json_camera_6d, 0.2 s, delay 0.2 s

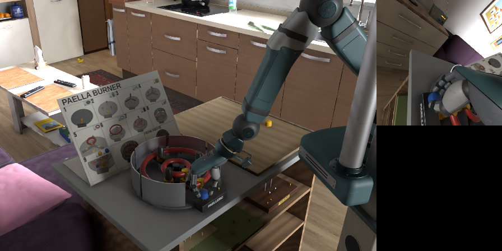R 45 195 1110, -1 89 46, -100 1 -4, 20, tips 16 28 124, 24 62 126, 6 64 124. Base. Camera 751, 1 -89 -46
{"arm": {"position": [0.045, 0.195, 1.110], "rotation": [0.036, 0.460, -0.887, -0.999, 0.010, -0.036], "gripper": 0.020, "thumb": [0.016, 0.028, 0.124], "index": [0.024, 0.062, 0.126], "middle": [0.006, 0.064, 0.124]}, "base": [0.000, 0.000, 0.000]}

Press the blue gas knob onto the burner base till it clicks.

{"arm": {"position": [0.045, 0.205, 1.115], "rotation": [0.036, 0.460, -0.887, -0.999, 0.009, -0.036], "gripper": 0.004, "thumb": [0.017, 0.041, 0.121], "index": [0.023, 0.054, 0.123], "middle": [0.006, 0.059, 0.123]}, "base": [0.000, 0.000, 0.000]}
